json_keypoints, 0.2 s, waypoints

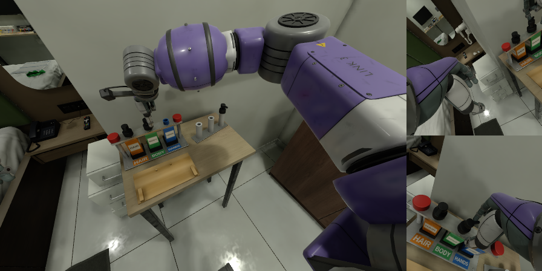R 612 -52 160, 0 0 -100, 100 1 0, 27, tips 15 19 124, 15 76 125, 6 44 74, -10 40 66. L 445 239 222, 1 0 -100, -100 0 -1, 47, tips 15 -16 125, 24 -78 126, 6 -78 125, -10 -40 66. Base. Head -29 45. Camera 183 -39 459, 62 -34 -70, -48 -88 0
{"right": {"points": [612.5, -52.4, 280.1, 589.1, -52.1, 160.1, 635.6, -51.8, 160.0], "thumb": [15.2, 18.6, 124.4], "index": [15.1, 76.4, 125.3], "middle": [6.4, 43.8, 74.1], "ring": [-9.8, 39.9, 65.9]}, "left": {"points": [444.1, 239.1, 342.0, 411.4, 238.8, 221.8, 478.4, 239.1, 222.2], "thumb": [15.2, -15.9, 124.7], "index": [23.9, -77.9, 125.6], "middle": [6.2, -77.9, 125.1], "ring": [-9.8, -40.2, 66.0]}, "base": [0.0, 0.0, 0.000], "head": [-0.499, 0.781]}

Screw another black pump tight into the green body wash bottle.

{"right": {"points": [594.2, -62.8, 280.1, 570.7, -62.6, 160.1, 617.4, -62.4, 160.0], "thumb": [14.5, 18.8, 124.3], "index": [15.4, 75.8, 125.3], "middle": [6.0, 44.0, 74.2], "ring": [-9.8, 39.9, 65.2]}, "left": {"points": [443.9, 239.1, 342.3, 411.0, 238.9, 222.0, 478.4, 239.2, 222.5], "thumb": [14.8, -15.3, 124.7], "index": [23.8, -78.4, 125.6], "middle": [6.2, -77.5, 125.0], "ring": [-9.8, -40.1, 65.5]}, "base": [0.0, 0.1, 0.000]}
